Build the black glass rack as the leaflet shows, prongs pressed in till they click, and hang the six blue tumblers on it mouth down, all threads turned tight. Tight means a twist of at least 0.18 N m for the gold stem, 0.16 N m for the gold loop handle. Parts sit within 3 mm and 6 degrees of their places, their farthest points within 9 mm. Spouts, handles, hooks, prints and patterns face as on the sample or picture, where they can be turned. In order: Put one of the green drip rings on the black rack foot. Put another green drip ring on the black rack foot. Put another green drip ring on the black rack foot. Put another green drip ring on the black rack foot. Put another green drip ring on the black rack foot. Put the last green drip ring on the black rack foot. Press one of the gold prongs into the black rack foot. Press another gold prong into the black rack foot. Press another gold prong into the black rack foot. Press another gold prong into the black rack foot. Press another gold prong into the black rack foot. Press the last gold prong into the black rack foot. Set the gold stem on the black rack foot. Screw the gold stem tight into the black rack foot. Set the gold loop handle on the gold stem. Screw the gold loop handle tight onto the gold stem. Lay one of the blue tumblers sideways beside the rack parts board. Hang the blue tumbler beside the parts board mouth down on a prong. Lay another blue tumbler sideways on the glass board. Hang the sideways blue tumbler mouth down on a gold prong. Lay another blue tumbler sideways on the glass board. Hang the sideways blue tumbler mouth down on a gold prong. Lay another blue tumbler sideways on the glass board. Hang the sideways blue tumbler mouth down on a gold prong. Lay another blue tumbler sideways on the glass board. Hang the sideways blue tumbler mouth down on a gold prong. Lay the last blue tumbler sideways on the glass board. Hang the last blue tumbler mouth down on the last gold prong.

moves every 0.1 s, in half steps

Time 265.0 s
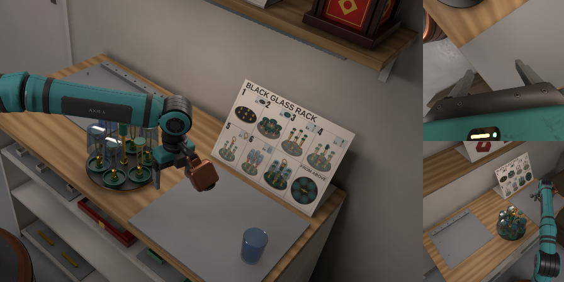C539 R500730481504600494582500557092

R634536423444492459500
R635534424444490459500
R633532425446490458500
R633532428444490456500
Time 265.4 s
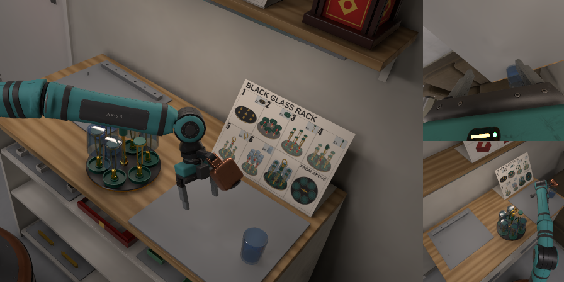C539 R522736469526590465579500561092

R633530428446490455500
R631528429446490455500
R632526431447490457500
R623524438451490459500
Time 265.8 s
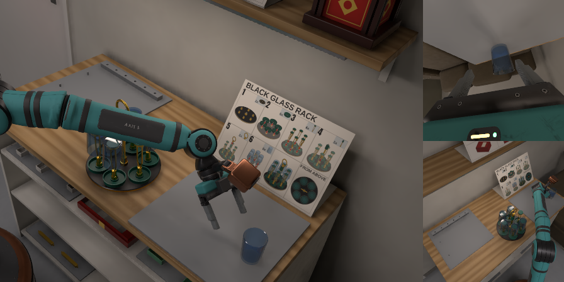C539 R544740457548567443576500564092

R588518458465492468500
R547510477
hold
hold
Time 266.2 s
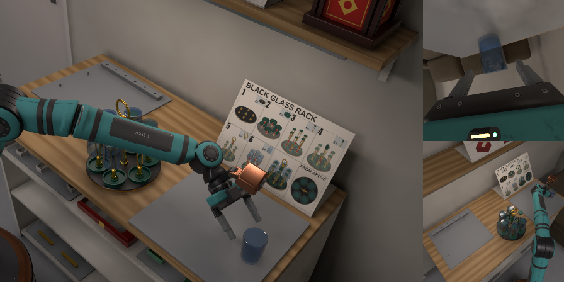C539 R553742454556555438575499567092

hold
hold
hold
R507516485
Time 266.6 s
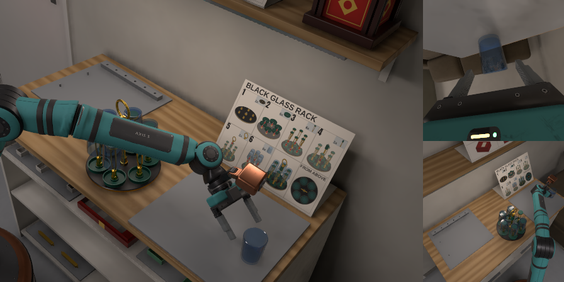C539 R553743453556555438575499567092

R516534474
R527554462
R533562460
R529560462
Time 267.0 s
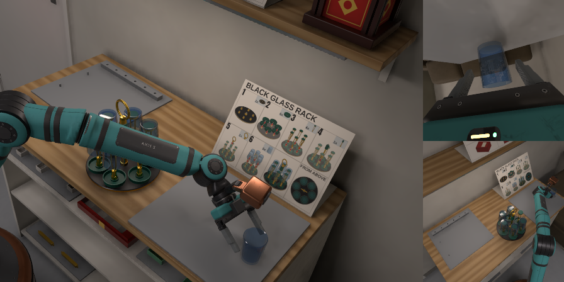C539 R557751448556555438575499567092

R526552467
R517534476
hold
hold
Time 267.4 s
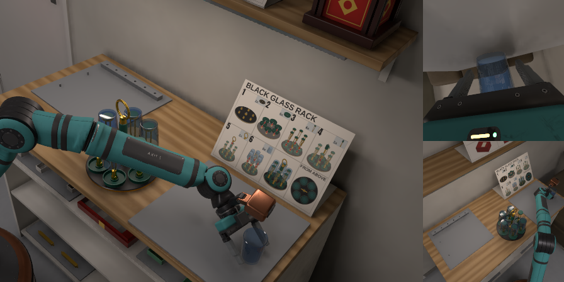C539 R560757444556555438575499567092

hold
R497498500498500501460
R497498500498500501460
R497496500500500500460
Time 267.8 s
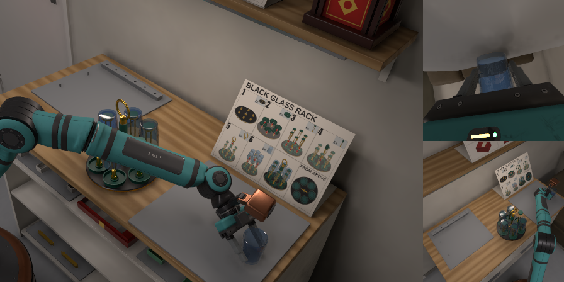C539 R560757444556555437575500567063

R497496500500500500460
R496492501503500500490
R486478505507500507490
R473462514516500513490
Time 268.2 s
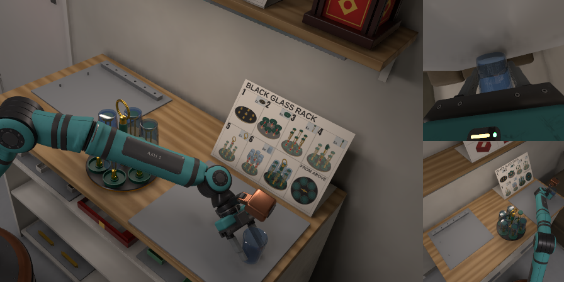C539 R560756445555557439575500567062

R451456525528500526500
R435460536543500536500
R423468547551500545500
R419472552556500548500
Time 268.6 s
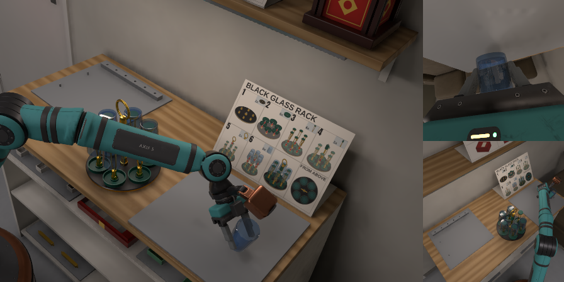C539 R550751450541579454575500566062

R418478553556498548500
R415482553556498548500
R415490553556498548500
R413494554556500551500
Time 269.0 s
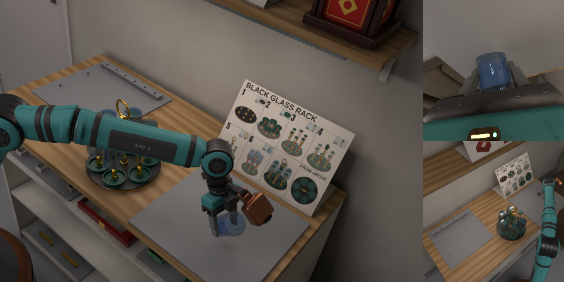C539 R536749459517597481574500567062

R413504554556500551500
R413510554556500551500
R415516553557500550500
R415520550555500550500
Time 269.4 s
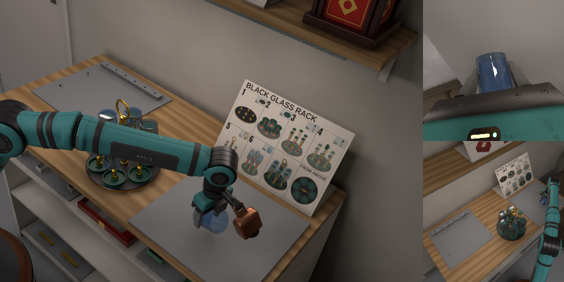C539 R523751468490599512574500567062

R420520547552500546500
R430520542546500541500
R448524530534500530500
R467530516521500519500
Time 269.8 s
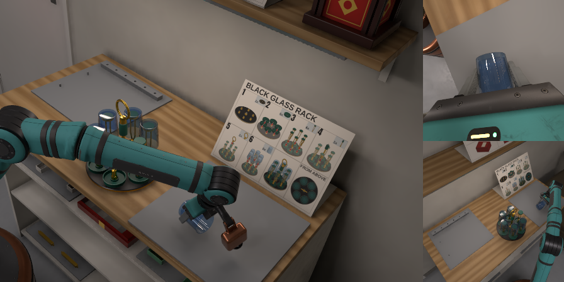C539 R513755475470589534574499567062

R483524504
hold
R496502498
hold
hold
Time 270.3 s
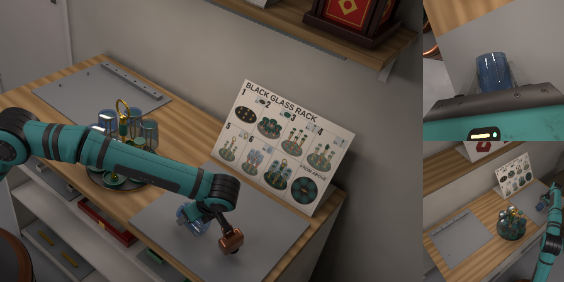C539 R512758475467587537574500567062

hold
R497496500500500500526
hold
hold
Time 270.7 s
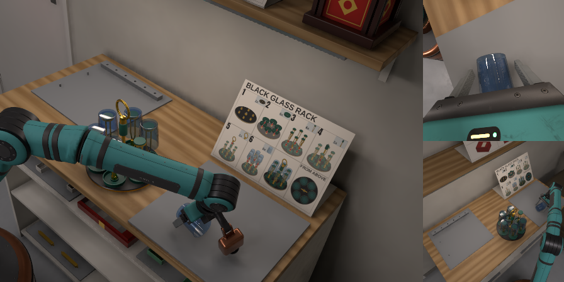C539 R511758475467587537574500567088

hold
R499498498493500493500
R499500498476500480500
R499498498461500466500
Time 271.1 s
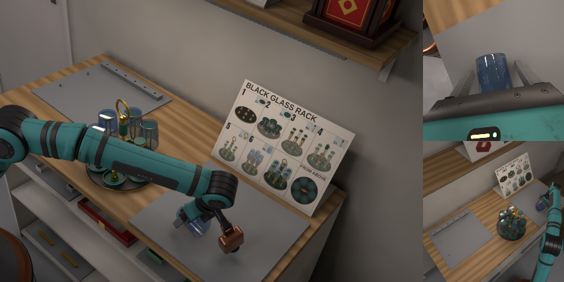C539 R512758475472591531574500567088

R499498498452500456500
R499496496445500450500
R500498497442500446500
R500496497439500445500
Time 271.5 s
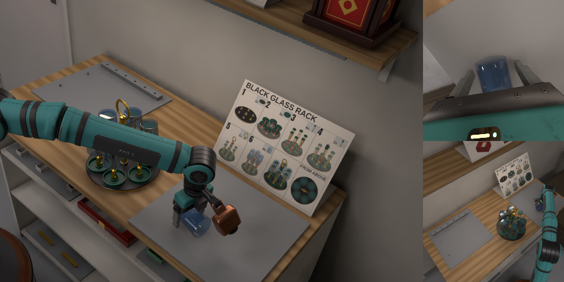C539 R512759475498600502574500567088

R500494497438500443500
R500492497439500445500
R500492497440500447500
R500492497444498449500
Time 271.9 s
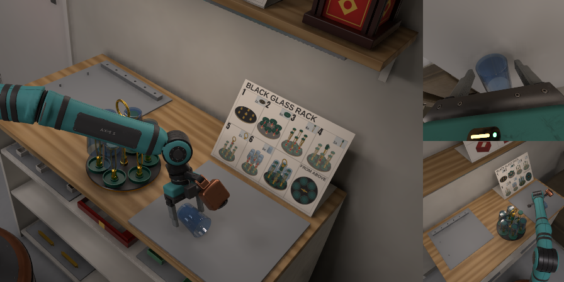C539 R512758474526591469575501566088

R500494497445498450500
R500492500457498460500
hold
hold
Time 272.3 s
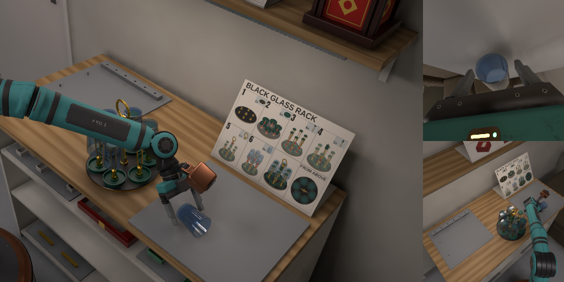C539 R512757474544575451574500567088

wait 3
R497498500500500500460
R497498500500500500460
R497498500499500498460
hold
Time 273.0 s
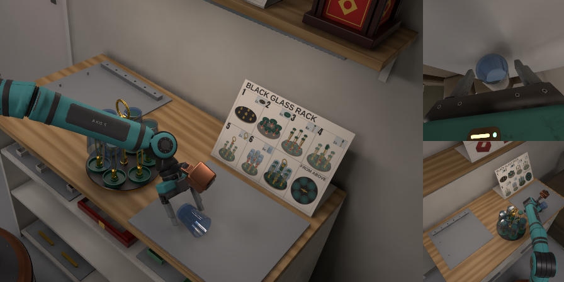C539 R512758474545574450574500567088

hold
R499496498500500500460
R499496498500500500490
R499496498500500500490
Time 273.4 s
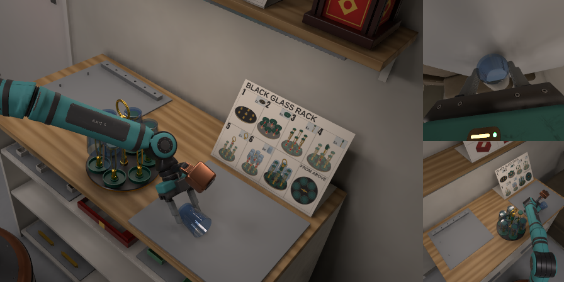C539 R513758474545574450574500567061

R497480500505500504490
R496450501511502509500
R486418508523506518500
R472396522535510529500
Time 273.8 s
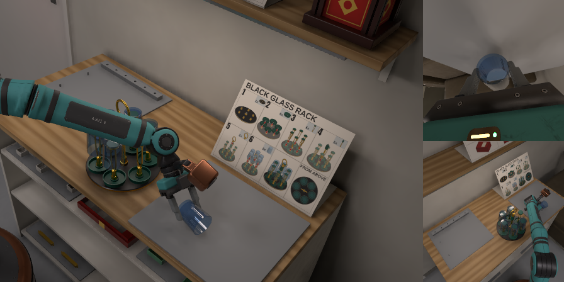C539 R512752474541579454575500566061

R452388543547510538500
R435390563556510544500
R419396579558510544500
R410398588558510544500
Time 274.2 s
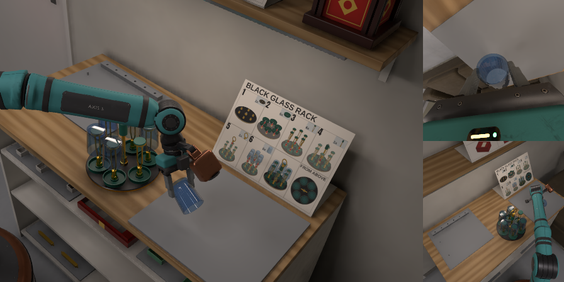C539 R504736482519595476579500561061

R408398592560512543500
R408398592560512543500
R408396592562512542500
R410394591562512542500
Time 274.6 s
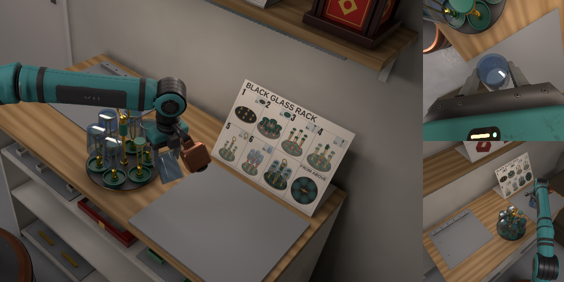C539 R489720497495600508583499556061

R410392591563510541500
R410390591565510540500
R415406584564512538500
R427434574565512537500
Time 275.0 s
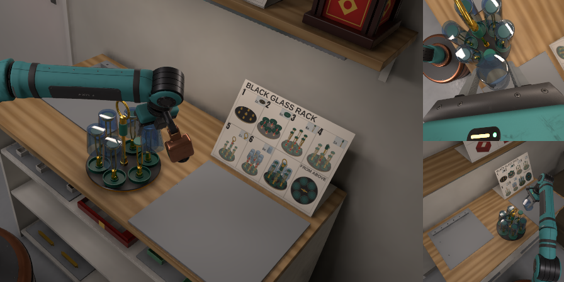C539 R475703512476588542586499550061

R446476555560512533500
R467518536552510529500
R483536517538508522500
hold
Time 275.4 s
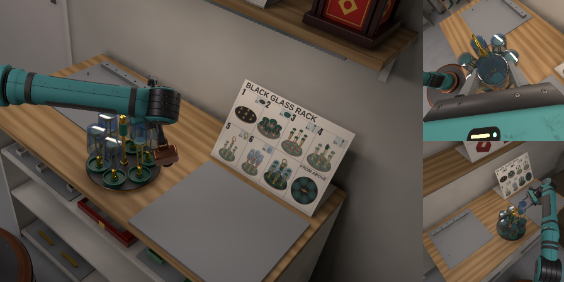C539 R469703520466566567589500545061

R496514501
R496502498503500500500
hold
hold
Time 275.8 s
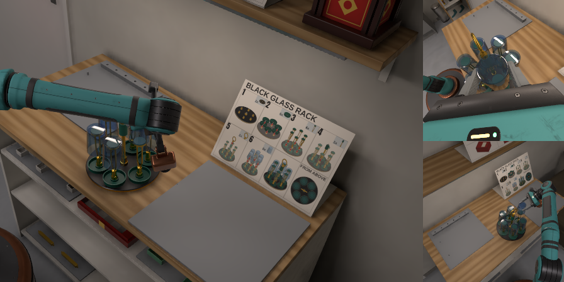C539 R468705520465562570589500545061

R498522497
R498548497
R496576498
R497588500
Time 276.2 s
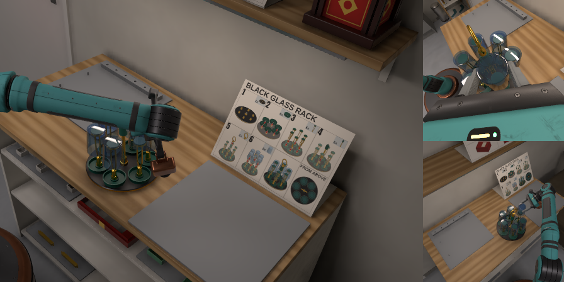C539 R468711520465562570589500545061

R496584498
R499574498
R498556497
R499542498
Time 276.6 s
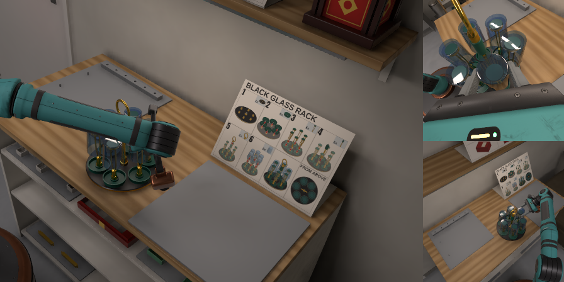C539 R468725520465562570589500545061

R497522500
hold
hold
hold
